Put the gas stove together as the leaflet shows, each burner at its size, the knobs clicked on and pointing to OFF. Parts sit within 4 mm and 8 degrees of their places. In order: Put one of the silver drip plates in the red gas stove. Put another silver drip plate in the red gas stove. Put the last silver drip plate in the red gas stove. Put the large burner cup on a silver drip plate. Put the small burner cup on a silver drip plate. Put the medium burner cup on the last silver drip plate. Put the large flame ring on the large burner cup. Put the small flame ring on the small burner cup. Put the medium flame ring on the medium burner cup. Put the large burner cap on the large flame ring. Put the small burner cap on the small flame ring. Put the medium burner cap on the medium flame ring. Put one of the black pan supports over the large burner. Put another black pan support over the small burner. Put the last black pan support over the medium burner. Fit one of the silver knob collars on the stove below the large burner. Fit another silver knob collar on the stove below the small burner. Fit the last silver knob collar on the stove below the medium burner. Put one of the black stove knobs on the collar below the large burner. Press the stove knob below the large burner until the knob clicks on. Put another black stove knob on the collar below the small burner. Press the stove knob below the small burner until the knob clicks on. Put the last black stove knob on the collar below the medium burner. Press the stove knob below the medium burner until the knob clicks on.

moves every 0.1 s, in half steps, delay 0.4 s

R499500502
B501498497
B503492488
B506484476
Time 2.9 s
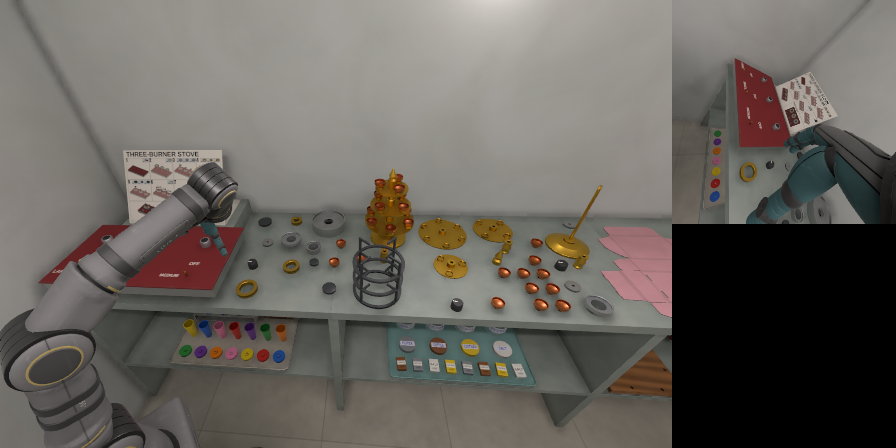C537 R423605381500600500440500580081t513490603i518589604m503590605e394586307

B509476464
B511469453
B513462443
B515457435
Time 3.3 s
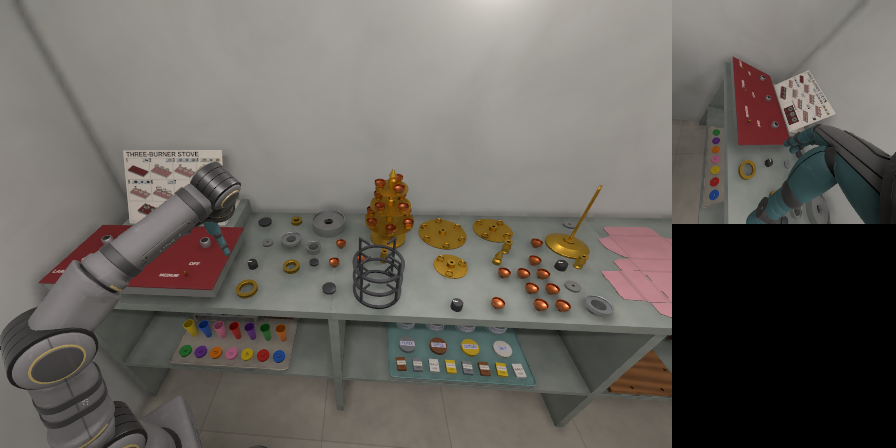C537 R426605382500600500442500581081t513490603i518589604m503590605e395586308

B516453429
B517450425
B517448423
B517448422
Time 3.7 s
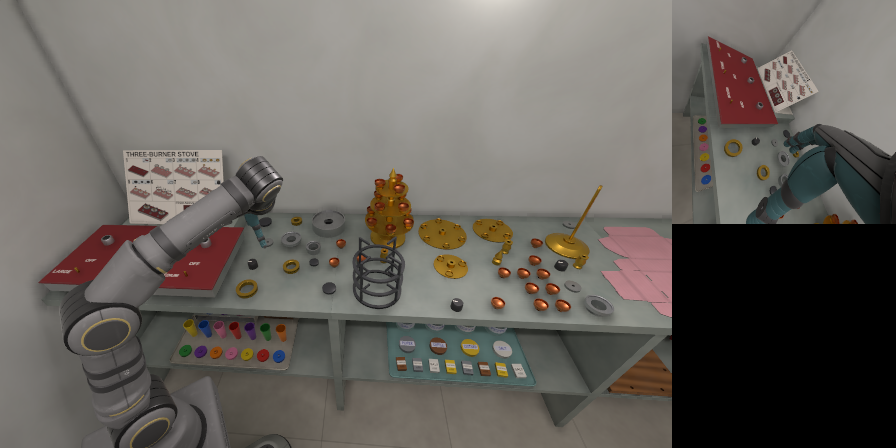C537 R449605389500600500455500589081t513490603i518589604m503590605e406586319

B516449423
B516451427
B515455433
B514460440
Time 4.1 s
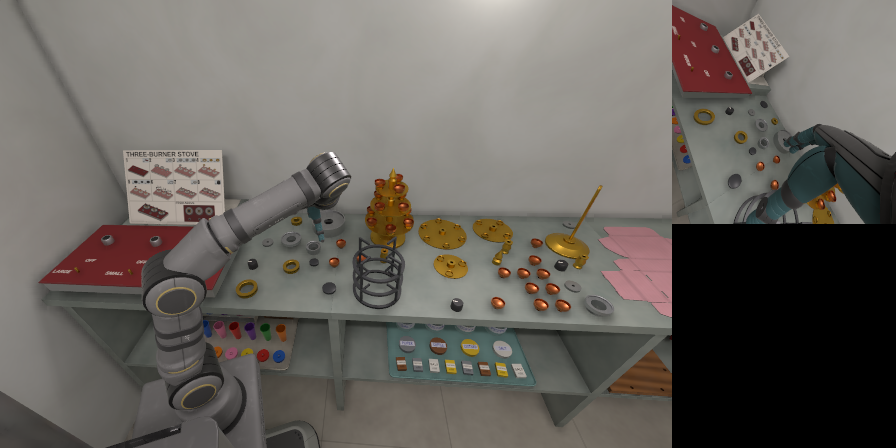C537 R485606392500600500476500597081t513490603i518589604m503590605e426586334

B512466448
B510473459
B507481470
B504489482
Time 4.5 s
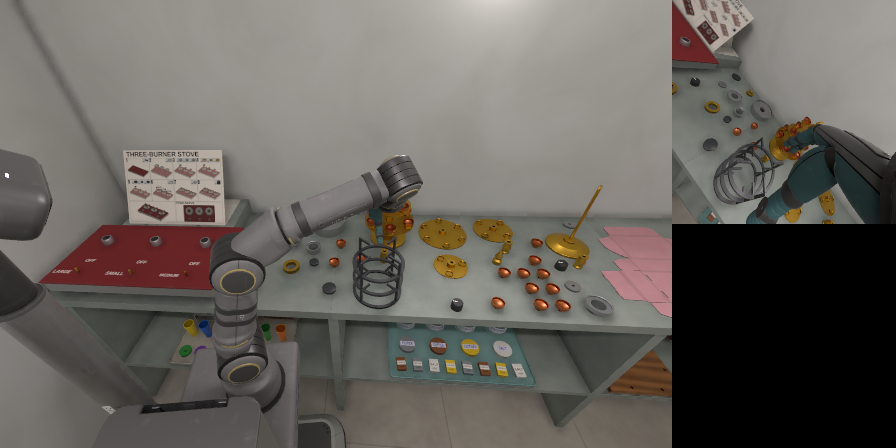C537 R520606388500600500497500600081t513490603i518589604m503590605e450586343

hold
hold
hold
hold
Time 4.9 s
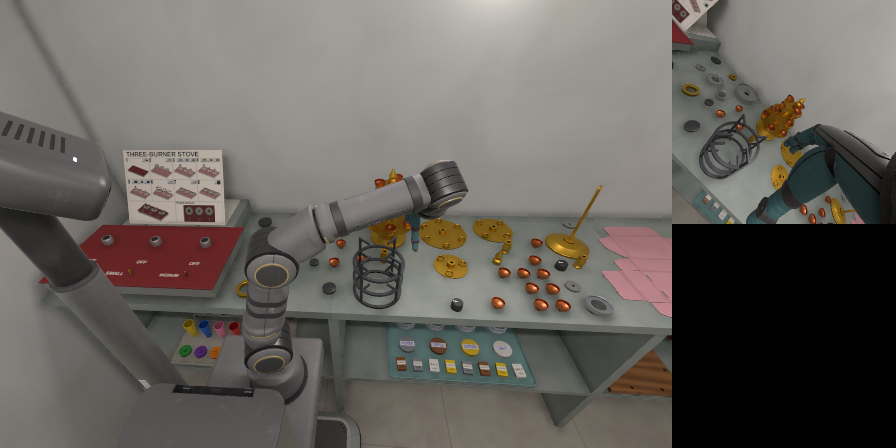C537 R537606382500600500508500600081t513490603i518589604m503590605e464586346

hold
Ri500501500
Rt500496499i500505498m500502499
Rt500489494i500512493m500509495
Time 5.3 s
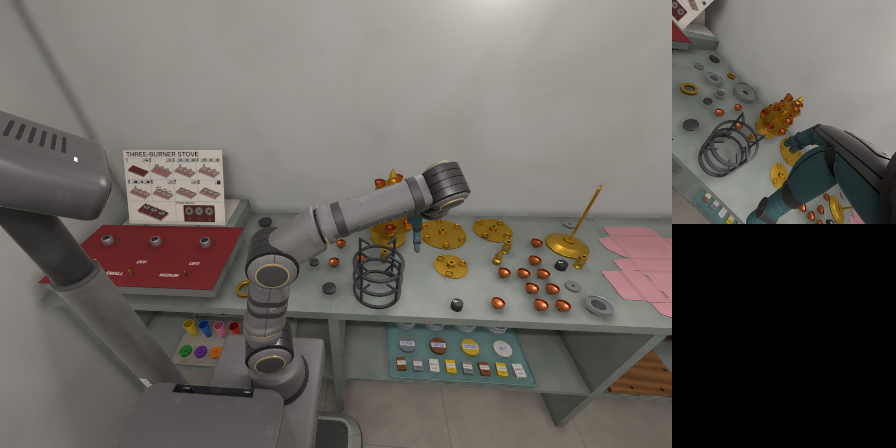C537 R537606382500600500509500600081t513490603i518589604m503590605e465586346

Rt500483489i500518488m500516490
Rt500483487i500517487m500518487
Rm500514490
hold
hold
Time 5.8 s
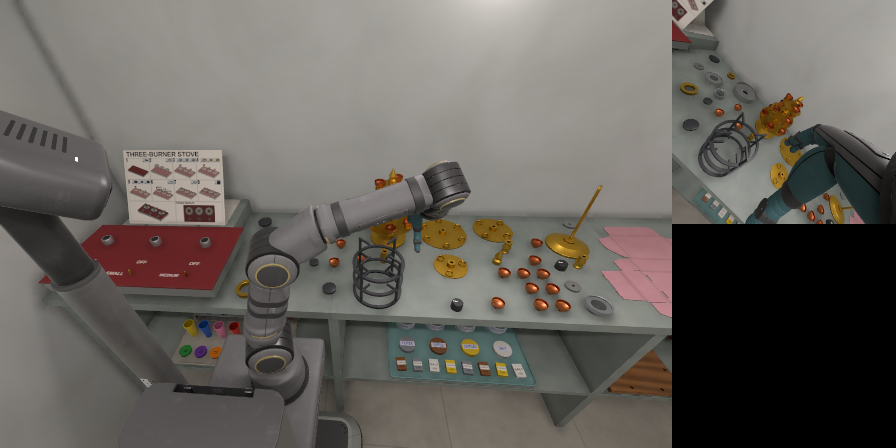C537 R537606382500600500509500600081t512486602i518593603m503592604e465586346

hold
R496502512t500503503i500496503m500495503
R488506526t500508508i500490508m500489508
R478514551t500511509i500488509m500488509
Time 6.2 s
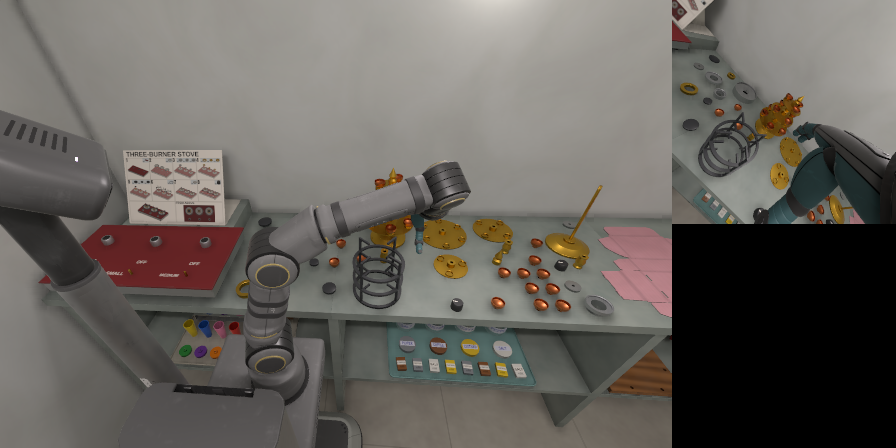C537 R537606382500600500509500600081t513470590i518609590m503610592e465586346

R467520576i500498501m500499500
R458526597t501519508i499489504m500494501
R451528609500502500500t500497497i500497502m500497502
R449532615t500496497i500499502m500497503
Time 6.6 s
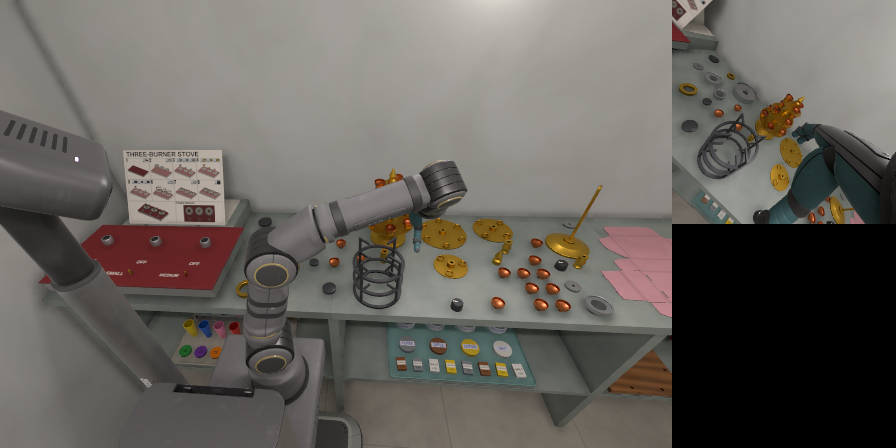C537 R536606384500600500509500600081t513474594i518604594m503604596e465586346

R450532618500504500500t500493497i500501501m500499503
R448532619m500499501
R448532619500504500500t500501502
R450532618t500511504i500491503m500495501
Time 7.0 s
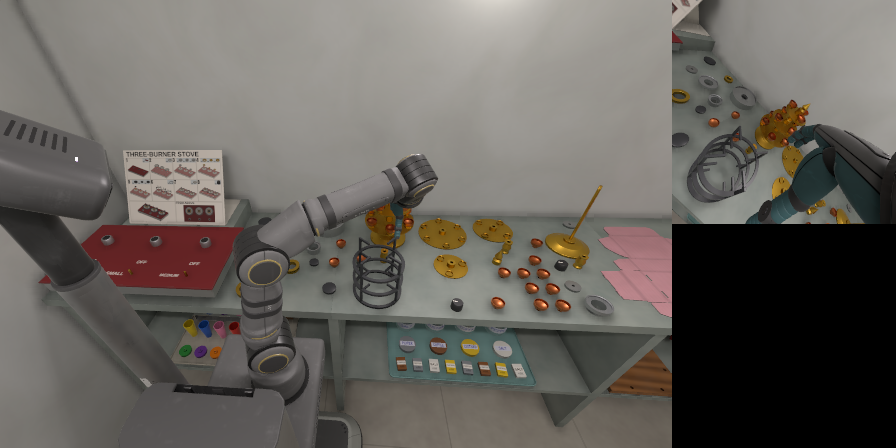C537 R528611401500600500510500600081t513484599i517596599m503599599e460586347

R450532618501504498500t501530507i500479505m500488502
R450532618t500500499i500501500m500501500
R450532618503504500500t500492497i500508497
R450532618502504501500
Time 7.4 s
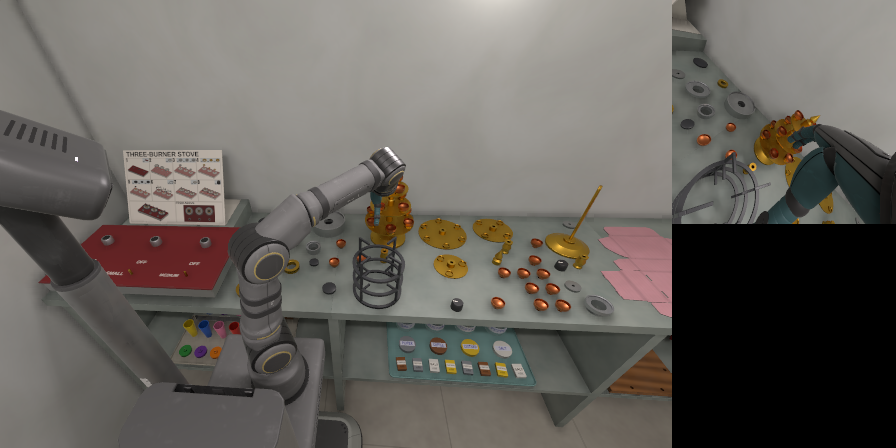C537 R518618425500600499512501599081t513481599i517596600m503597601e459586350

R450532618
R450532618500504500500
R450534618
R449536615501504498500
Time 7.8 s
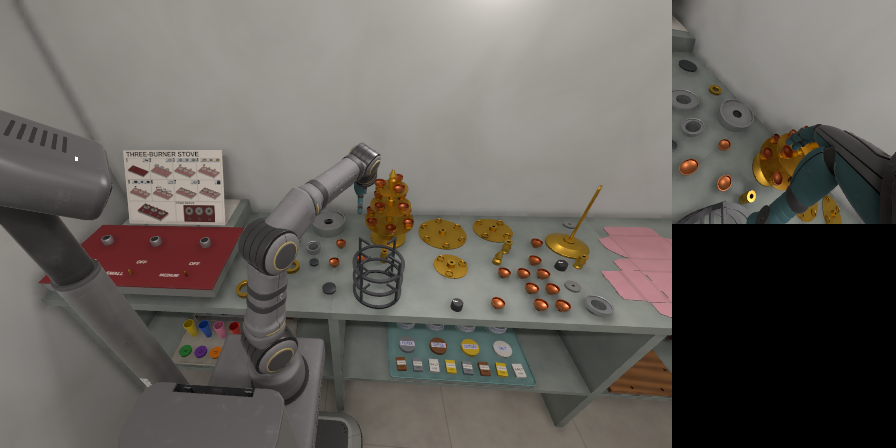C537 R510623443500600500514500599081t513486600i517594601m503596601e462587354

R451538613
R452544612503504500500
R454552609502504501500
R456562603
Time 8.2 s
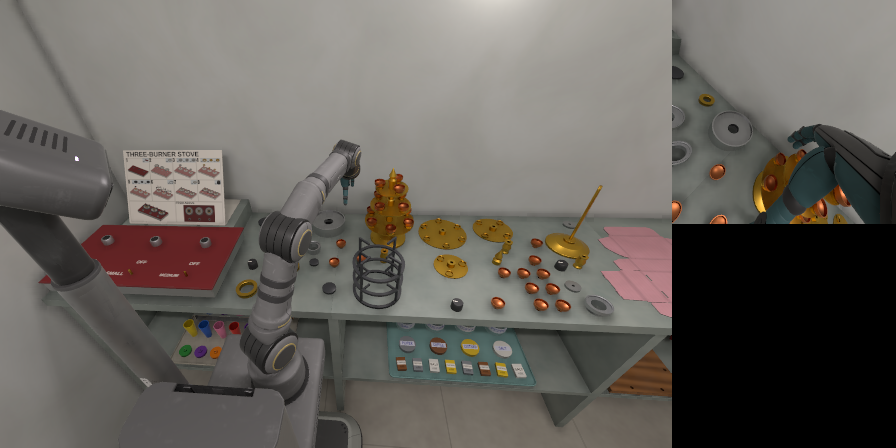C537 R500629464500600499516501599081t513481599i517597599m503598601e468591365

R460570595500504500500
R463578588
R466586577501504498500
R470594568
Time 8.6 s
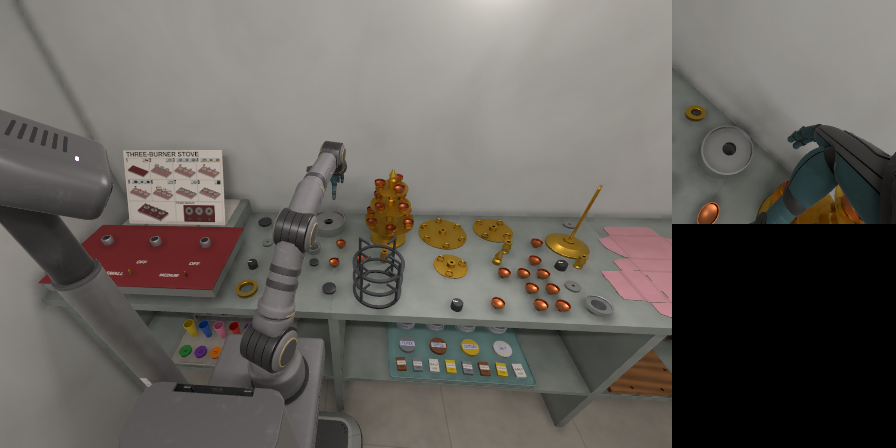C537 R492637484500600499518501598081t513481599i517597599m503598601e470600381

R476600557
R482604547502502501500
R486604535
R490598523
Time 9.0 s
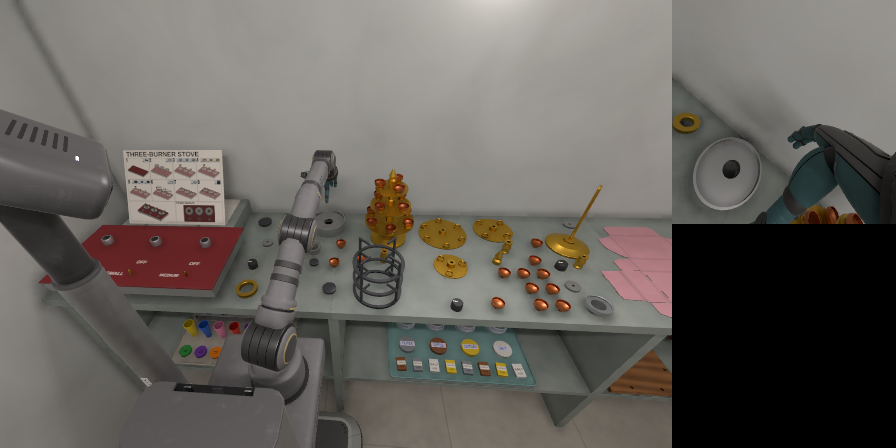C537 R485651500500600499520501598081t513481599i517597599m503598601e468614396

R495590514501502498500
R497572508
R500552503
R502530501
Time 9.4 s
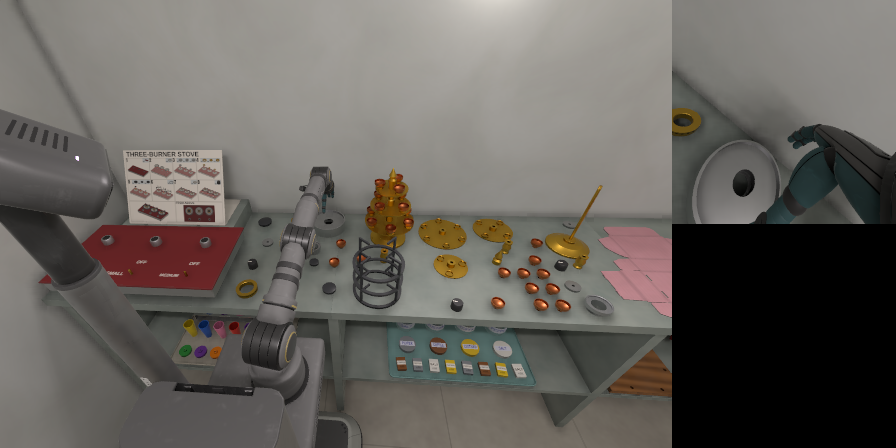C537 R481672508500600499521501598081t513481599i517597599m503598601e466629405

R502516501
hold
R500500500
hold
